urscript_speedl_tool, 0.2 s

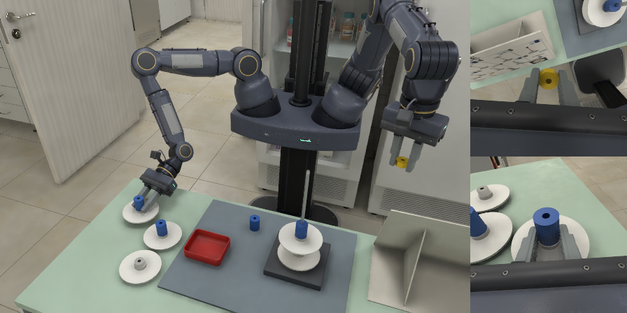R -307 786 882, -51 38 -78, -84 0 55, 29. L 347 468 654, 0 100 0, -72 0 69, 25. Base. Camera 824, -1 56 83, 100 2 0

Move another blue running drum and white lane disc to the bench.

speedl(in_tool([-0.037, 0.001, 0.016, 0.00, 0.00, 0.00]), a=5) # right
rq_move(255) # right
speedl(in_tool([0.000, 0.000, 0.000, 0.00, 0.00, 0.00]), a=5) # left
rq_move(255) # left
set_base([0.000, 0.000, 0.00])
